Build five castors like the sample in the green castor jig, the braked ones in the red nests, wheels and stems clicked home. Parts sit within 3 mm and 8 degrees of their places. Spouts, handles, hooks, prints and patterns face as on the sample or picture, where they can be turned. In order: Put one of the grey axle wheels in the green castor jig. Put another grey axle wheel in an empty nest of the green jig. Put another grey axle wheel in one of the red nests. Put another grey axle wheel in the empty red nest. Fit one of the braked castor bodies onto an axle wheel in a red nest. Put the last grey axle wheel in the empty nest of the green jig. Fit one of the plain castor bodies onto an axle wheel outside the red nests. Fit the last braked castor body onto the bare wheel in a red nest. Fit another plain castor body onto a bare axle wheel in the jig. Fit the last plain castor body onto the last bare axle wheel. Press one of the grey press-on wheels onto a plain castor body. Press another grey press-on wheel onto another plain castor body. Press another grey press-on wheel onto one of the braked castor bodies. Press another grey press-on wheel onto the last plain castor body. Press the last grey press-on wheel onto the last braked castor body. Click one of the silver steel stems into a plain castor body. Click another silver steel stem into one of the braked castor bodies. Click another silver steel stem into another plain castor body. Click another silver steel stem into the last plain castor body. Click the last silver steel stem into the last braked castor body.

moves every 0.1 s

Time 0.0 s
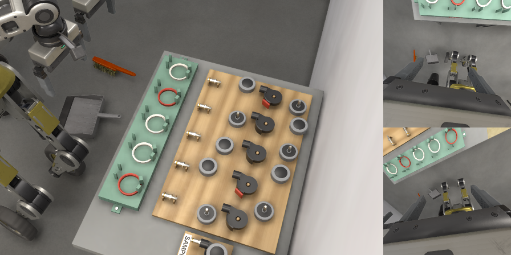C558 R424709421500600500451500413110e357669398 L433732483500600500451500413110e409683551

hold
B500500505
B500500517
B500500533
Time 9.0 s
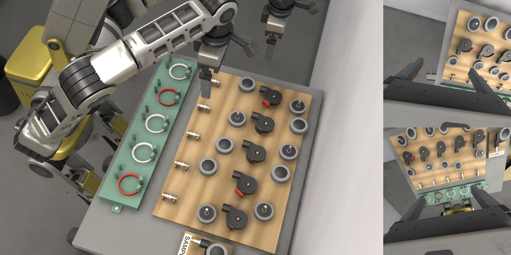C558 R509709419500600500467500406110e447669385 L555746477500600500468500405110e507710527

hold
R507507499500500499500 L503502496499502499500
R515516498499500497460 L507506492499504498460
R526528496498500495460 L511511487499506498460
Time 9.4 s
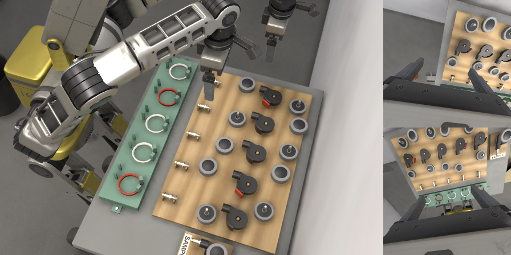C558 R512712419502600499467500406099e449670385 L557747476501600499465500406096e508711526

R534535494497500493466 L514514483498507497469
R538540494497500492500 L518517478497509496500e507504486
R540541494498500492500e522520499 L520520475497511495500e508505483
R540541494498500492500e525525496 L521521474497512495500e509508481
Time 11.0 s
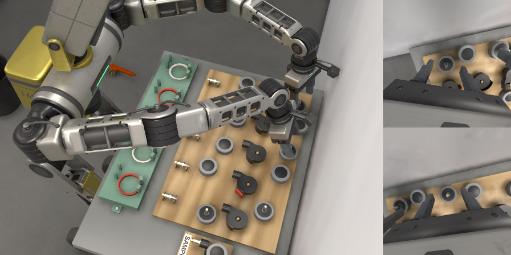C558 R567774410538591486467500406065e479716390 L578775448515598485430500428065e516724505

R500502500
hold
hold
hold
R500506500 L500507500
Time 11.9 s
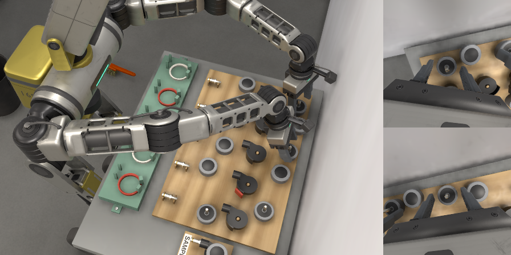C558 R566782410538591487467500406065e480721389 L578783449515598485431500428065e516727505

R500510501 L500510500
R500505500 L499505500
hold
L500500500
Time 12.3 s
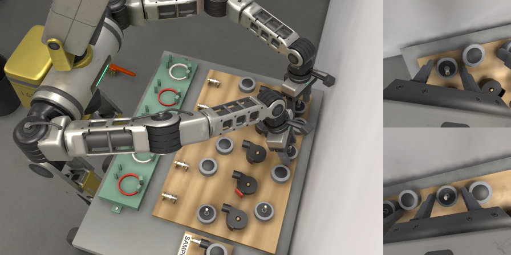C558 R566785410538591487467500406065e480722389 L578785449515598485431500428065e516728506

R500499500500500500474 L500500500500501500474
hold
R500500500
hold
R500499500 L500498500
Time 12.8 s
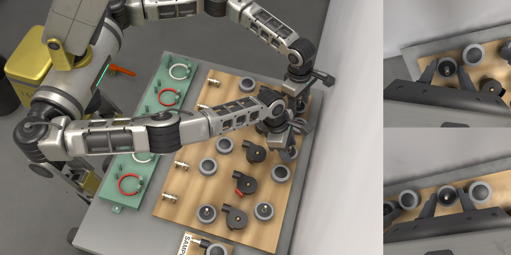C558 R566785410538591487467500406051e480722389 L578785449515598485430500429051e516728506

R500491500 L500490500
R499480501 L500480500
R495466501 L495467501
R489459502 L489458503500499500500e497478509
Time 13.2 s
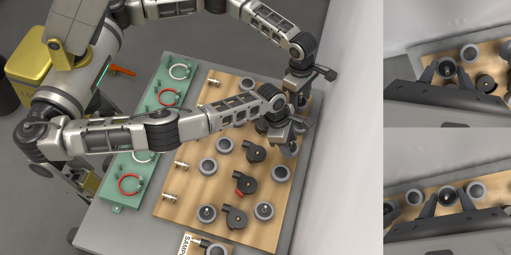C558 R566777410538591487467500406051e479717388 L577777449515598485430500429051e516725506

R476466505500499500500 L479465508500496500500e493479522
R463478508 L471479512500493500500
R454489509500499500500 L462490515500491500500
R449496510 L455496517500489500500
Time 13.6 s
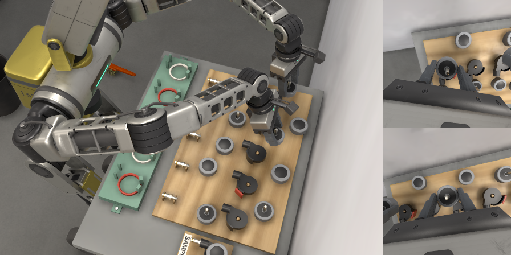C558 R551766413539591487468500405051e473701378 L565766454517598486437500422051e513718519

R446500511500499501500 L451499519500489501500
R445501511500499501500e482474487 L449500520500489501500e482497535
R445501511e482475491 L448501520500489501500e481497532
R446501511500499501500e483478494 L448501520500489501500
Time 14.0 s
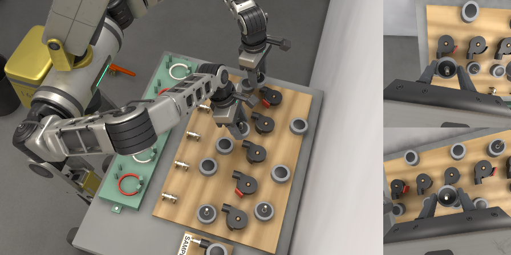C558 R528765418539591487470500405051e465690371 L543766462519598489451500413051e505718535

R447501512e484480497 L449500520501489501500
R447501512501499501500e485482499 L449500519501489501500
R452501510 L454500517500490501500
R460501508500499500500 L462501514500491501500
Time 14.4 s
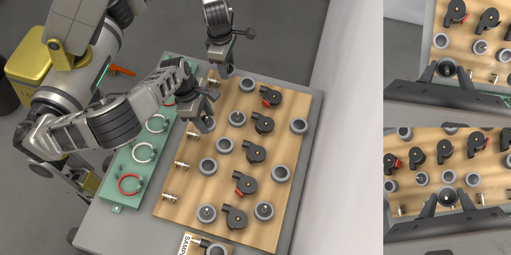C558 R506765423539591489471500404051e459682371 L522766471520598493465500406051e497718545

R472501506 L473500510500494501500
R482501504 L482500507500496500500
R490500503500500501500 L490500504
R496500501
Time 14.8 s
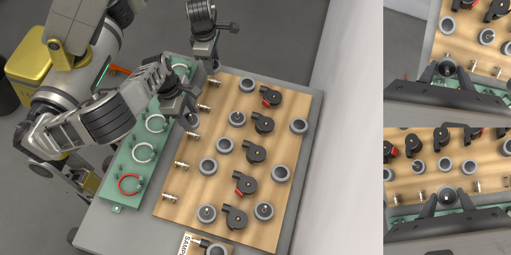C558 R496766425539591488472500404051e457679372 L513766474521598494472500404051e494719549

L500500500
hold
hold
B493500500
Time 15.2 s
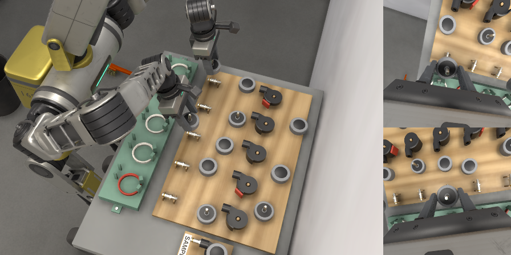C558 R496766425539591488472500404051e457679372 L513766474520598494472500404051e494719549

B480500500
B465500500
B454500501
B452500501
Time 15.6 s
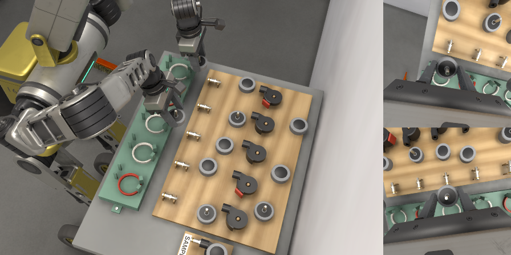C558 R484766429539591489472500404051e444679376 L500766479520598494472500404051e481719553

B458500500
B471500500
B488500500
hold
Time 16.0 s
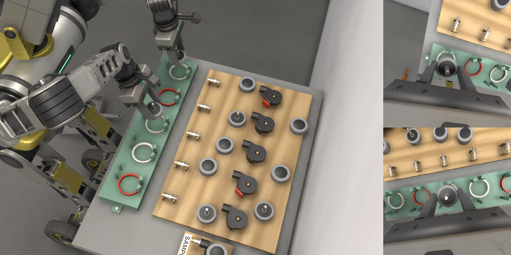C558 R471765434539591488472500404051e432679381 L487766483521598494472500404051e468719558

hold
hold
hold
hold
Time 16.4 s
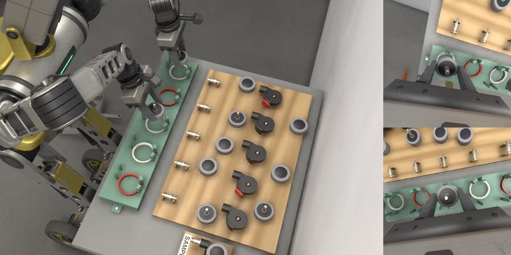C558 R472766434539591489472500404051e432679380 L488766483520598494472500404051e469719558

hold
R499506500 L499506500
R499512501 L499512500
R500513501 L500513501
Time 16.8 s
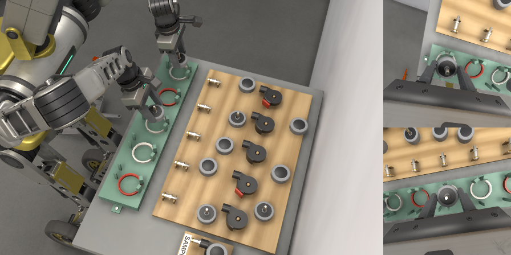C558 R472769434539591489472500404051e433680381 L488770483520598494472500404051e469720558

R500510500 L500510501
R499506500 L500505500
hold
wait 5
R501499499
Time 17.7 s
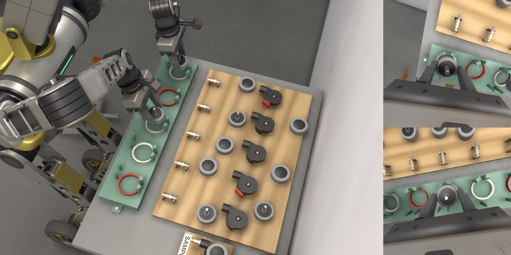C558 R471771434539591489472500404051e435681382 L488771483520598494472500404051e469721558

hold
hold
hold
R500508501 L500508500
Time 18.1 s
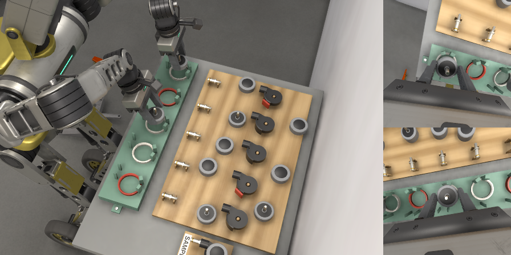C558 R472771434539591489472500404051e435681382 L488772483521598494472500404051e469721558

R500516501 L500517500
R500518501 L500519500
R500516500 L501516500
R501513500 L501513500
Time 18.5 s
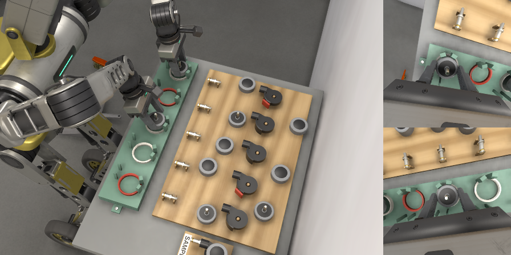C558 R472779434539591489472500404051e438684384 L488779483520598494472500404051e469724558

R500510500 L500510500
R500507500 L500507500
R500505500 L500505500
R501503500
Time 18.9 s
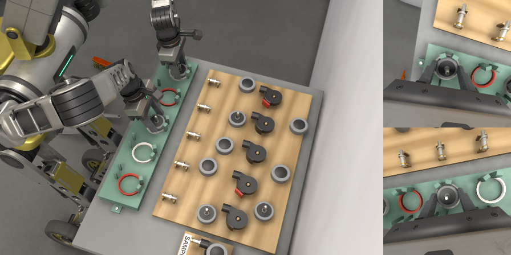C558 R472782434539591489472500404051e440686385 L488782483521598494472500404051e470725558

L500501500500500501500
hold
hold
R500500500500500500514 L500501500500500500514
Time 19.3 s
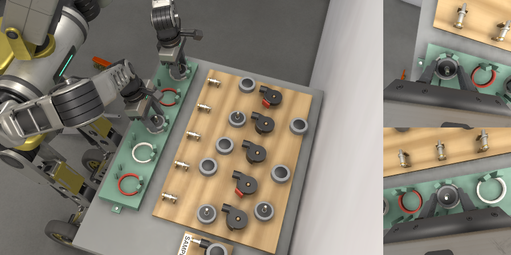C558 R472782434539591489472500404051e440686385 L488782483520598494472500404052e470725558

hold
hold
R500500500
R500499500 L500498500
R500491500 L500493500
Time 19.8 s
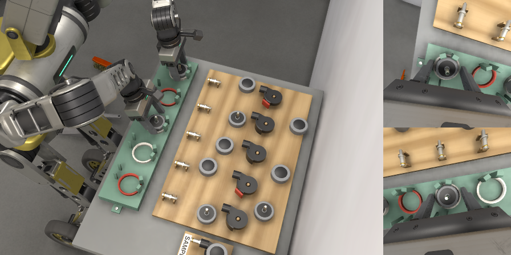C558 R472781434539591489472500404065e440686385 L488782483520598494472500404065e470725558

R501481498e490489494 L501486499
R505471490e484486485 L503476497
R510468481 L506470494
R515478470502500504500 L515475484501500502500
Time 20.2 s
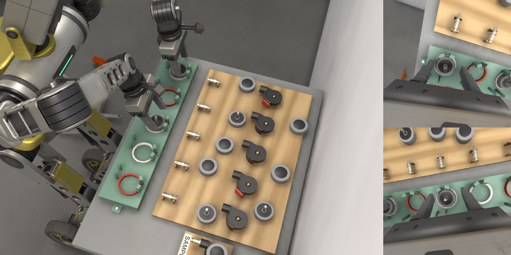C558 R474770430539591489472500404065e434681378 L490773482520598494472500404065e470722557

R519492462502500509500 L524485475501500504500e523486470
R522500455502500510500 L530494470501500504500e524488467
R523501453502500508500 L531498470501500504500
R523501453502500508500 L531500469501500504500
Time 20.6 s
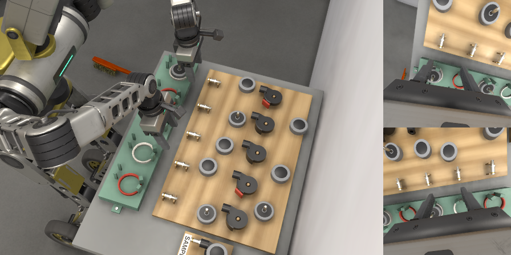C558 R483768411527596492472500404065e429688361 L501769470514599496472500404065e480717543

R524501452502500508500 L531501468501500504500
R524501452502500508500 L531501469501500504500
R523500453502500508500 L530500469501500504500
R523500453502500507500e502515491 L531500469501500503500
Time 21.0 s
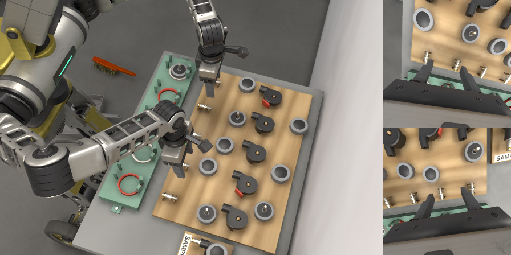C558 R493769391514599496472500404065e428697352 L515769456507600498472500404065e488717525

R523500453502500507500e507514497 L531501470501500504500
R521501457502499509500 L529503471501500504500
R519503463502499509500 L526506474501500503500
R516509469501500506500 L520511481501500502500
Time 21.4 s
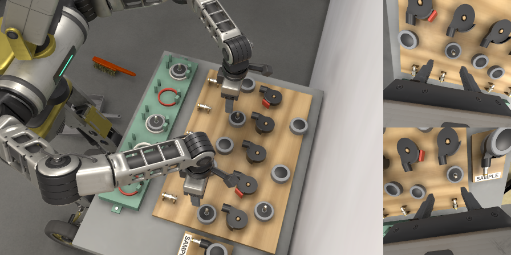C558 R502769372502600500472501404065e432704352 L527770443500600500472500404065e492719506

R513514474 L514514488
R508515484 L508514494e500503490
R504512494 L504510498
R501507499 L501504499
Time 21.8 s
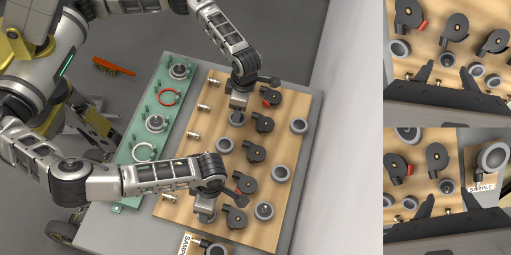C558 R506775364499600500472500404065e436709353 L531776439500600500472500404065e492720500

hold
hold
hold
L500500501
hold
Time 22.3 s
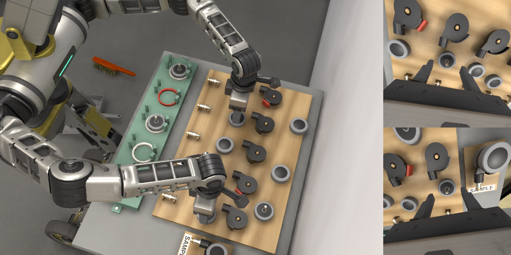C558 R506776364500600500472500404065e435709353 L531776439500600500472500404065e492721500

hold
hold
R500506500 L500507500
R500513500 L500514500
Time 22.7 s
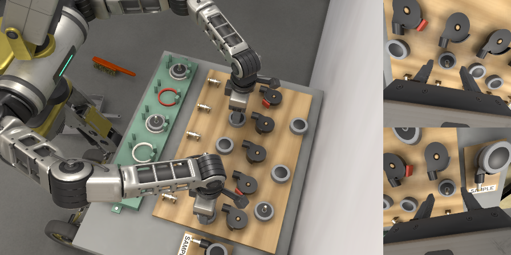C558 R506777364500600500472500404065e436710352 L531778439500600500472500404065e492721500

R500519500 L500519500
R500520500 L500519500
R499516500 L500516501
R500511500 L500511500
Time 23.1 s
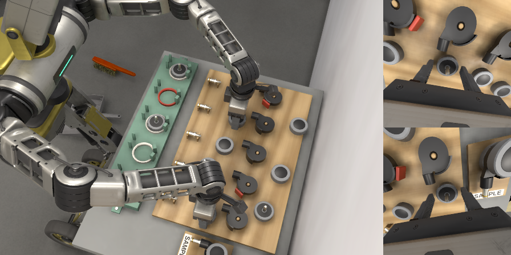C558 R506785364500600500472500404065e436713352 L531785439500600500472500404065e492725500

L500505500
hold
hold
R500500500500500500474 L500500500500499500474
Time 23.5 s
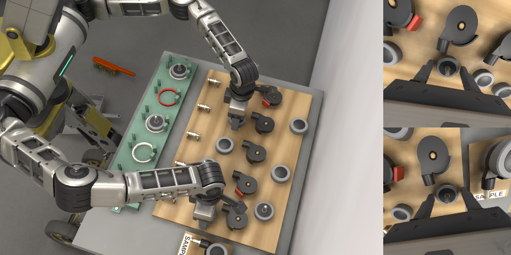C558 R506786364500600500472500404065e437714352 L531786439500600500472500404064e492726500

hold
L500500500500500500500
R500500500
R500498500 L500498500
R500491500 L500491500
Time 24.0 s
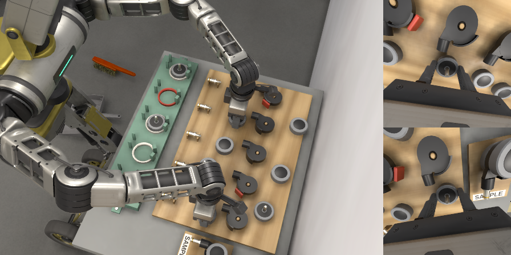C558 R506785364500600500472500404051e437714352 L531785439500600500472500404051e492726500

R499481500 L499481500
R496468502e493481500 L496467501
R490459505 L490459504
R475464510 L475465509
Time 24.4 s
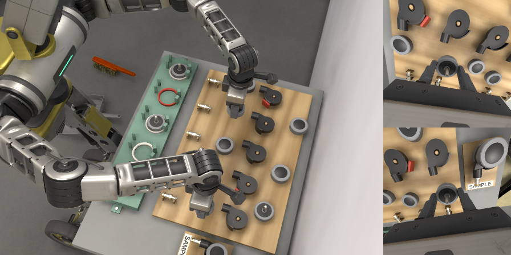C558 R502771366500600500472500404051e434707352 L527771441500600500472500404051e492720502

R461477515 L462477514e496484531
R453489518 L453488517e495488535
R450496520 L450496519e494494535
R449500521 L449501519e494498530
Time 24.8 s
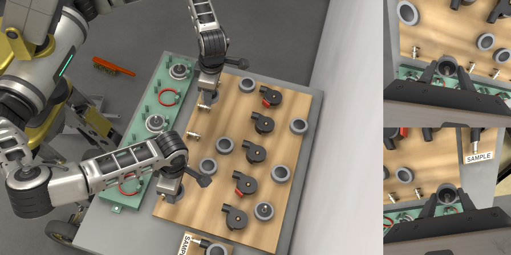C558 R482766374500600500472500404051e420699344 L507767448501600500472500404051e490715517

R449501521 L449501518e493497527
R450501520 L450501518
R452502519e475494491 L452502518
R459506516e480496493 L459506515
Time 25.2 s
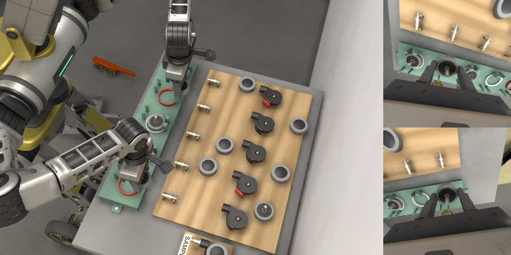C558 R461767383500600500472500404051e408696338 L486767456501600500472500404051e487714528

R468510513 L468510511
R481512508 L480512506
R492511504 L491511503
R497507501 L497507501
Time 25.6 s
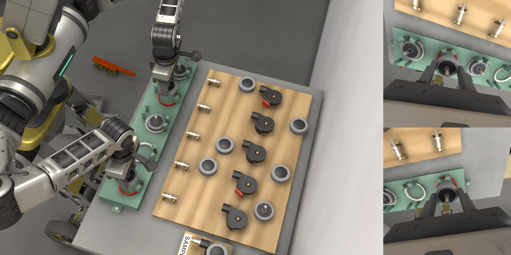C558 R454772386500600500472500404051e405697337 L479772459500600500473500404051e486715531

hold
R500500500
hold
hold
R500508500 L499509500
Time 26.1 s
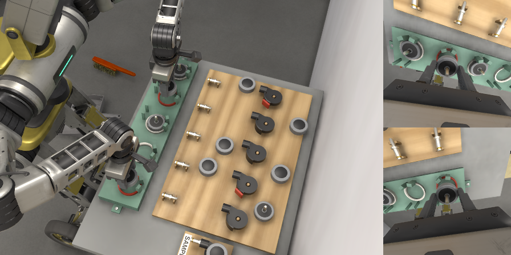C558 R454772386500600500472500404051e405697337 L479772459500600500473500404051e486716531

R500516500 L499517500
R500519501 L500519500
R501516500 L501516500
R501513500e504511496 L500512500
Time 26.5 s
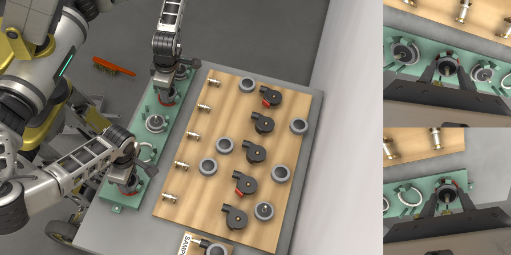C558 R454780386500600500472500404051e407700336 L479780459500600500472500404051e487719530

R500510499e502511496 L500509500
R500507499e501507497 L500507499
R501505500 L500505500
L500503500
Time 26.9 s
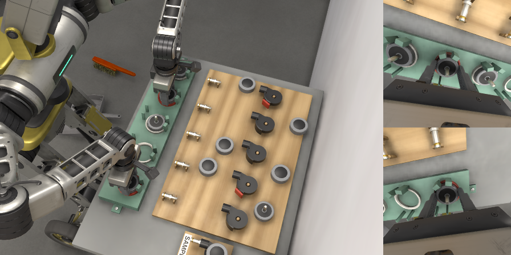C558 R454782386500600500472500404051e408704335 L479783459500600500472500404051e487721530

hold
R500501499
hold
R500501499500500499514 L501501500500500500514
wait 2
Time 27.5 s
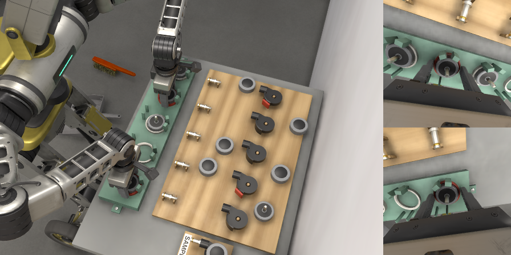C558 R454783386500600500472500404065e408704335 L479783459500600500472500404065e487721530

hold
R500498500 L500498500
R500490500 L500490500
R502480500 L501481500
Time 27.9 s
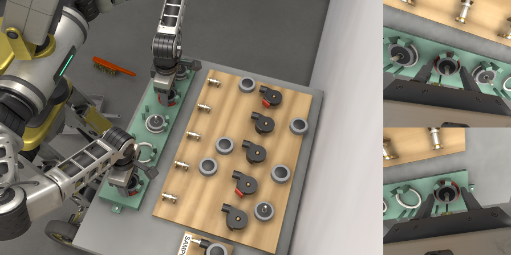C558 R454780386500600500472500404065e407703335 L479780459500600500472500404065e487720530

R511470498 L509470500
R523466496 L519466501500501500510e496484502
R538476493499500498500 L529475502500507500500e497490502
R550489491498501496500 L536488502500512500500e499498501
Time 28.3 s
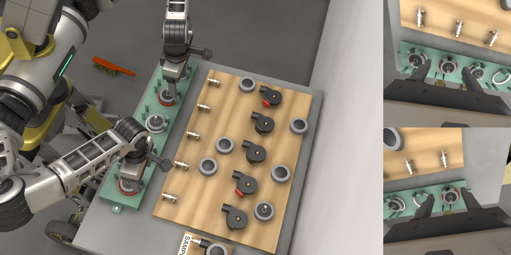C558 R466768383503600499472500404065e409699337 L489769459500600500466500406075e486715531

R556497490498502495500e527498516 L545496502500514500500e502503498
R557498489498501495500e528500517 L552498503500515500500e503503494
R556498489498501495500e528503517 L554498503500515500500
R556498489499501495500e529506519 L555498503500514499500
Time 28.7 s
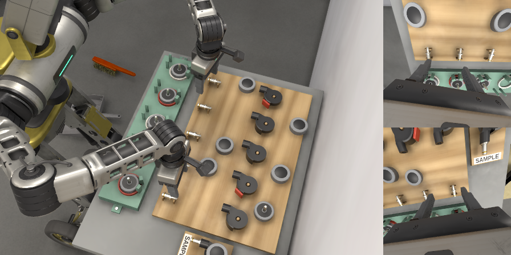C558 R491767378509600497470500405065e422700345 L511767460499600500446499416075e487716529

R556498489499501495500 L555498503500514499500
R557498489498501495500 L553498503501515499500
R557498489498501494500 L544499502500516499500
R554499490498502493500 L535500501500515499500
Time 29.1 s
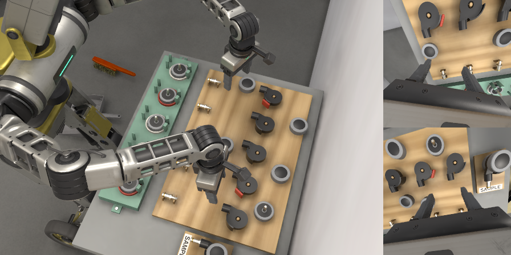C558 R515766373516599495468500405065e436705355 L532767461499600500429499430075e490718521

R547501491 L531501501500510499500
R539503492499500497500 L530503502
R526506495499500498500 L522506501500501500500
R514507497 L513506500
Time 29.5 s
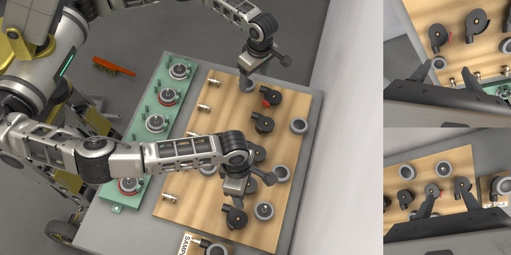C558 R529768371519598494467500405065e446712367 L542768462499600500425499434075e491720513

R506505498 L505504500
hold
hold
hold
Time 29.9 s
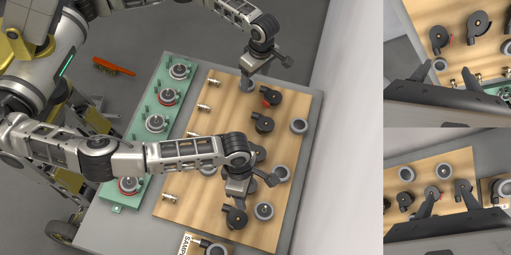C558 R530768370520598493467500405065e447714369 L543769462499600500425499434075e491720511

B502500500
B510500500
L501500500 B524500500
B535500500
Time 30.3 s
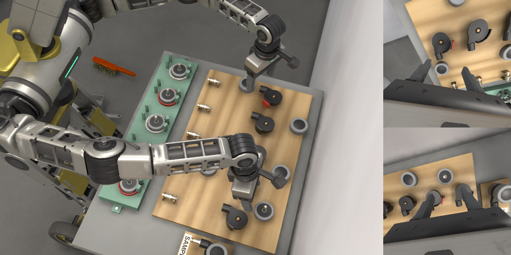C558 R536768368520598493467500405065e452714367 L549768460500600500425500434075e496720510

B536500500
R500501500 L500501500 B525500500
hold
hold
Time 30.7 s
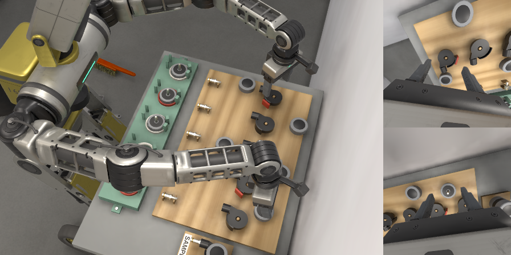C558 R545769365520598493467500405065e462714364 L558769457499600500425499434075e506720506

hold
hold
hold
hold
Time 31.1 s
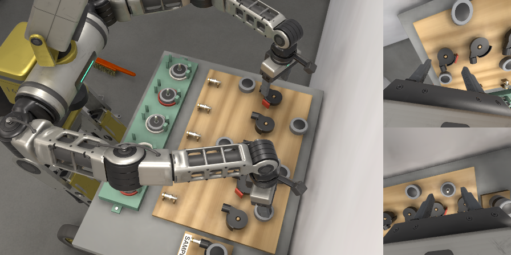C558 R544769365520598493467500405065e462714364 L558769457499600500425499434075e506720507

R500506500 L500506500
R500515500 L500514500
R499523500 L501521500
R499526500 L501525500
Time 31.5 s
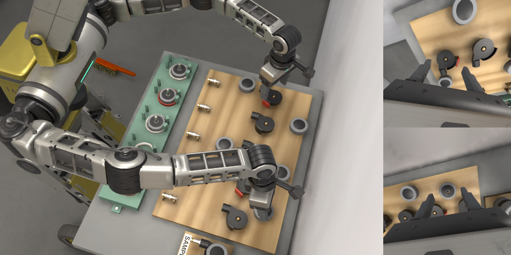C558 R544776366520598493467500405065e462716363 L558776457499600500425499434075e506723507

R500526500 L500524500
R500522501 L500521500
R500516501 L500515500
R500511500 L500510500
